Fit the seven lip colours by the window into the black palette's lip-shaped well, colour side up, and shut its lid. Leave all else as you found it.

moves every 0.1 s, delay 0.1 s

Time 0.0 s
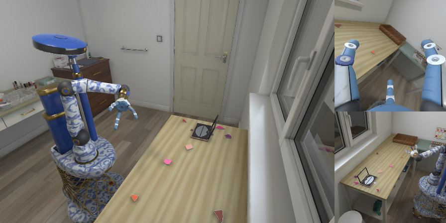C530 R435629456510523403400502490142t500418647i571541647m429541647e354600490

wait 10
R500499500
R500495500e500495500
R500490500e500490500
R500487500e500486500
R500483500e500482500
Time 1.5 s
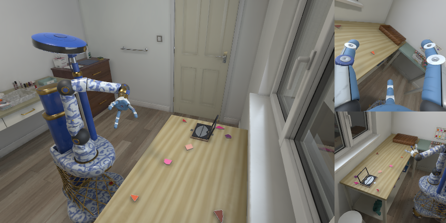C530 R435626456510523403400502490142t500418647i571541647m429541647e354596490

R500479500e500480500
R500475500e499480500
R500476500e499480500
R500478499e499480500
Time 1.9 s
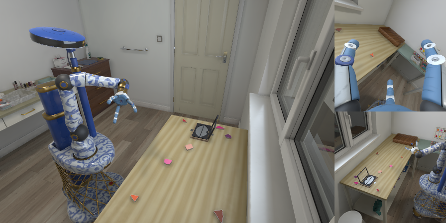C530 R435615456510523403400502490142t500418647i571541647m429541647e354587490

R500479499e500480500
R500479500e500480500
R500481500e500480500
R500481500e500480500
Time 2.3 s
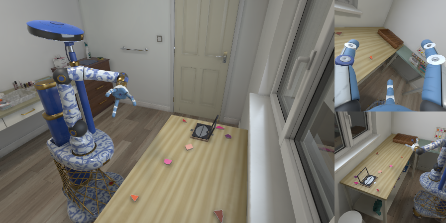C530 R435607456510523403400502490142t500418647i571541647m429541647e353578490

R500481500e500480500
R500480500e500480500
R499480500e500480500
R499479500e500480500
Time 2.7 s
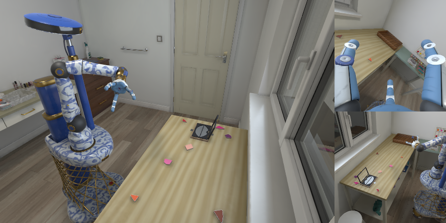C530 R435598456510523403400502490142t500418647i571541647m429541647e353569490

R500480500e500479500
R500480500e500479500
R500479500e500479500
R500479500e500480500
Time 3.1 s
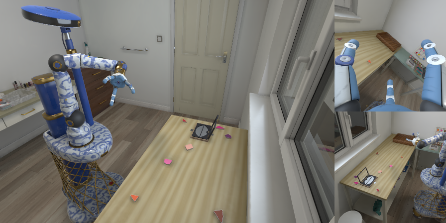C530 R435589456510523403400502490142t500418647i571541647m429541647e353560490

R500481499e500481500
R500481499e500480500
R500479500e500479500
R500479500e500479500
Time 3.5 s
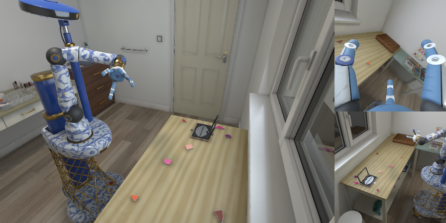C530 R435580456510523403400502490142t500418647i571541647m429541647e353551490

R500479500e500479500
R500480500e500479500
R500479500e500479500
R500481500e500479500
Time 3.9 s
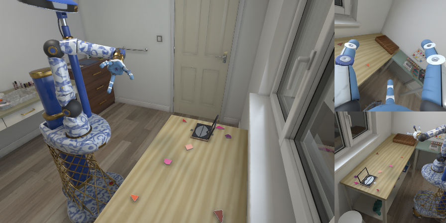C530 R435571456510523403400502490142t500418647i571541647m429541647e353541490

R500484500e501479500
R500489500e501484499
R500494500e501492499
R500497500
